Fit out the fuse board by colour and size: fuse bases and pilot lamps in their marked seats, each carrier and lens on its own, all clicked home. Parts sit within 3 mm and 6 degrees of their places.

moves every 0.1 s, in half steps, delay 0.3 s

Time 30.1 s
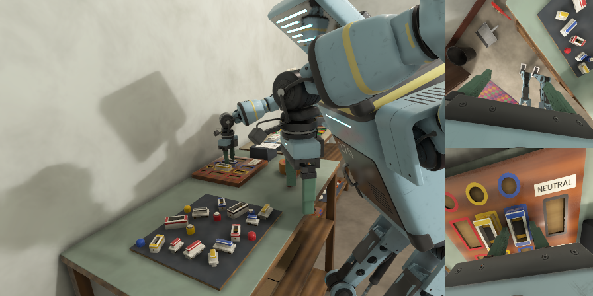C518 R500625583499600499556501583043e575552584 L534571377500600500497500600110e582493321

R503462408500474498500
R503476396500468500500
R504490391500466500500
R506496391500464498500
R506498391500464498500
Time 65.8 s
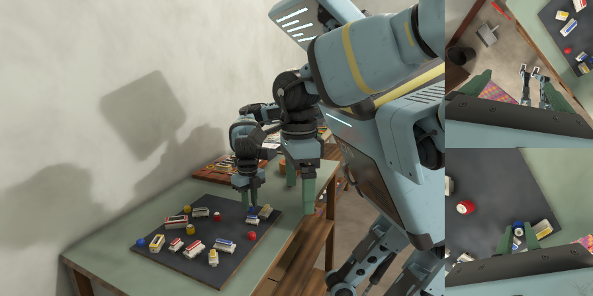C518 R513620465500600500583500555024e527558540 L534571377500600500497500600110e581492321

R475476606500494500500
R474486611500492500500
R471494609500490500500
R471498609502490500500
R474500611502492500500e557490557
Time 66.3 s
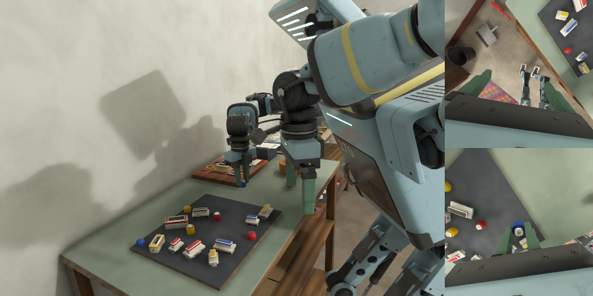C518 R508609488500600500581500559024e538551559 L534571377500600500497500600110e581492321

R474500611500492500500e558490552
R474500611500490500500e552496541
R472500611500490500500e549496536
R471502609502490500500e544496530
R472500611502490502500e537498524
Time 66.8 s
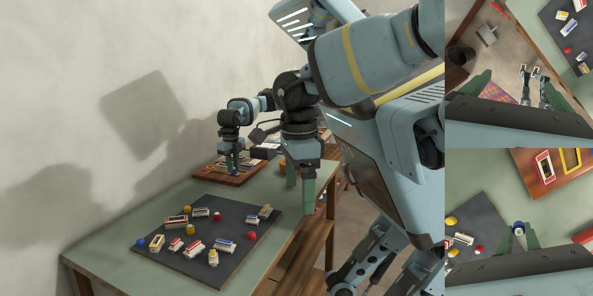C518 R501609518500600500575500566024e554550574 L534571377500600500497500600110e581492321

R474500611500490502500e534498520
R473498609500490500500
R474500611500490500500
R472502611502490500500
R471502609502492502500
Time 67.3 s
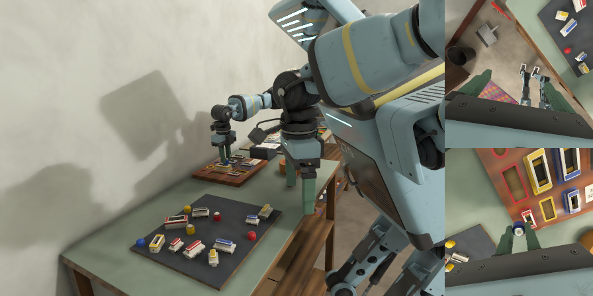C518 R495609545500600500570500572024e562549579 L534571377500600500497500600110e581493321

R474504611502490502500
R474510611500490500500
R473516607500490500500
R475528594502490502500
R480542577502490502500
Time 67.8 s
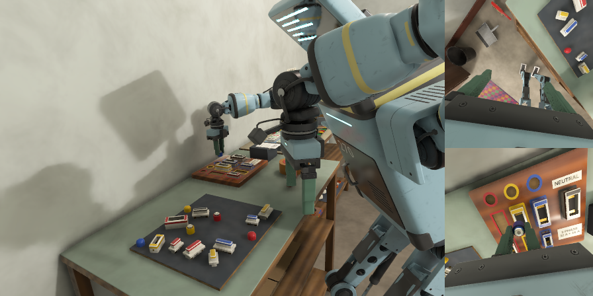C518 R487610578500600499563500578024e564550580 L534571377500600500497500600110e581493321

R486550547502492500500e474512480
R493552520502494500500
R497540505
R500530500
R500516498
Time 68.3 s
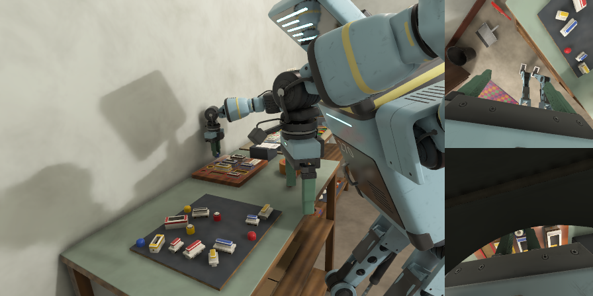C518 R483619595500600500557500582024e557553576 L534571377500600500497500600110e581493321

R500510498
hold
hold
hold
R500504498
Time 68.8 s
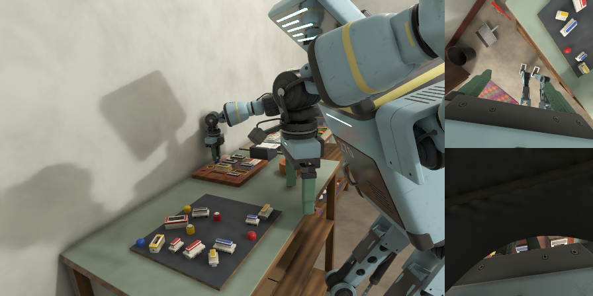C518 R483625595500600500556500583024e556555574 L534571377500600500497500600110e581493321

R500506498
R500512498498500500500
R500514500
R500510500
hold
hold
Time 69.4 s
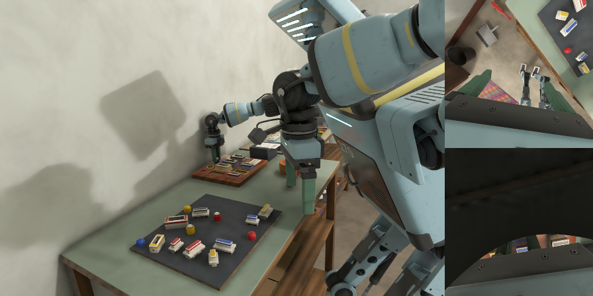C518 R483626595500600500556500583024e556556574 L534571377500600500497500600110e581493321

R500516500
R500528500
R500534500
R500538502
R500540502500500498500
R500536502
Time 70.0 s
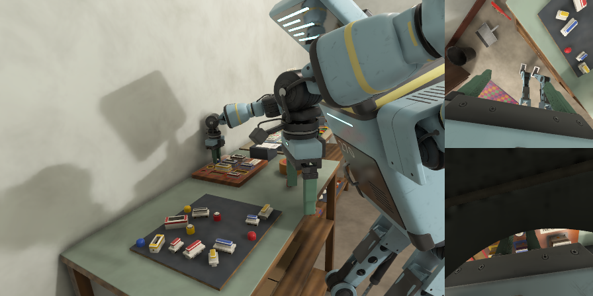C518 R483627595499600500556500583024e555557574 L534571377500600500497500600110e581493321

R500516502
R500500500
R500494500
R498490500
hold
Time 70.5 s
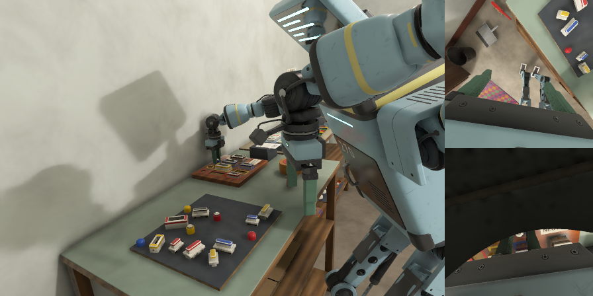C518 R483628595500600500556500583024e555557574 L534571377500600500497500600110e581493321

hold
hold
R498490500500502500511
hold
hold
hold
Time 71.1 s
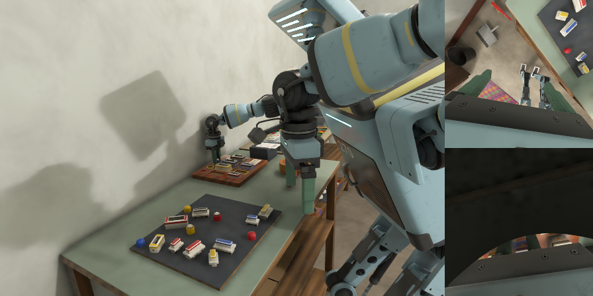C518 R483628595500600500556500583024e556557574 L534571377500600500497500600110e582493321

R500486500
R502460500
R503442481500500500503
R501438451
R500450421
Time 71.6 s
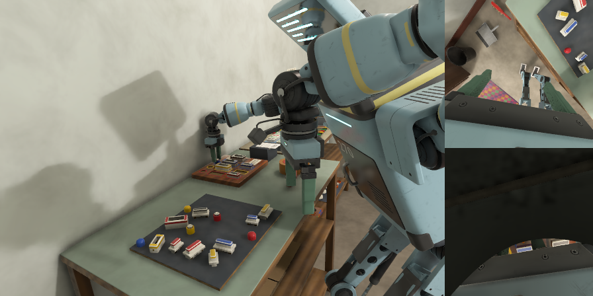C518 R483624595500600500557500582035e556556574 L534571377500600500497500600110e581493321

R501466404
R503482398
R503492396e495492497
R501496394e488492492
R501498394
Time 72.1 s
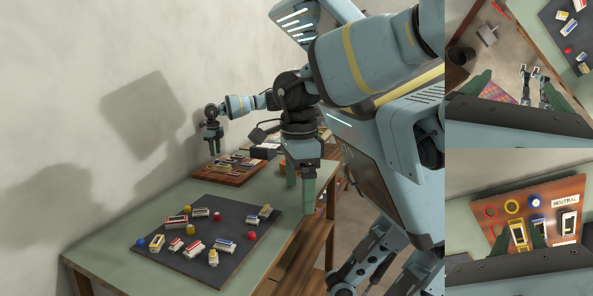C518 R483611577500600500557500582038e560551577 L534571377500600500497500600110e581493321

R503502394
R503500396
R503500394
R501500394
R501500394e457498465
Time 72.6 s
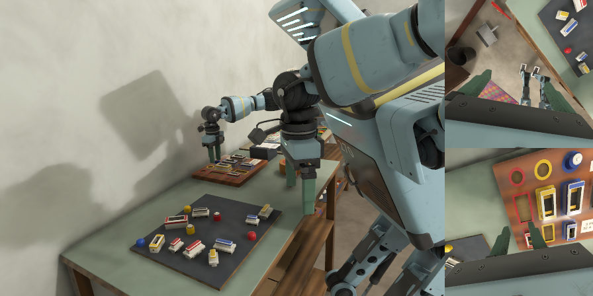C518 R483611549500600500557500582038e556550575 L534571377500600500497500600110e581492321

R503500394e457496463
R503500394
R503502394
R501498394500498500500
R501500396
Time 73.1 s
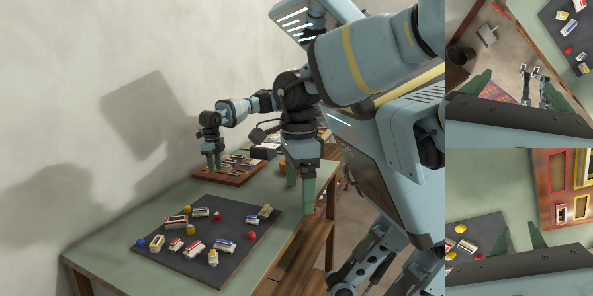C518 R484611518500600500557500582038e544550565 L534571377500600500497500600110e581493321

R501500394
R501502394
R503502394e458498428
R503502396
R501504398
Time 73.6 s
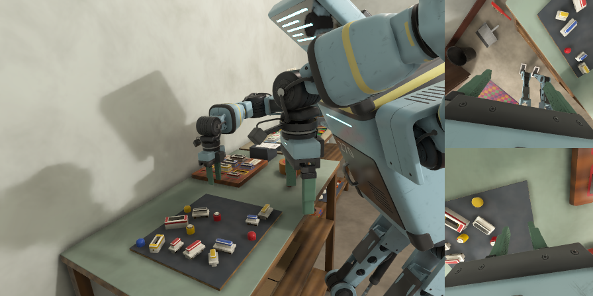C518 R483611489500600500556500583038e531552549 L534571377500600500497500600110e581493321

R501512404
R501524429
R502540467
R501544494
R500536502
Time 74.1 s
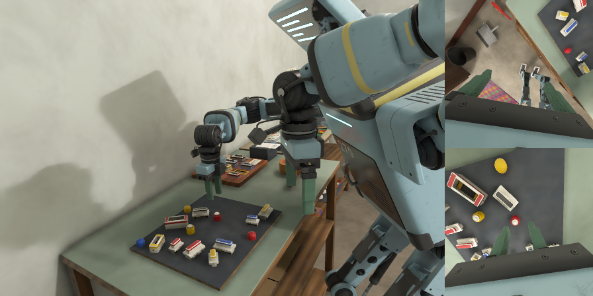C518 R484613465500600500556500583038e523552532 L534571377500600500497500600110e581493321

R500520502
R500508500
hold
hold
hold
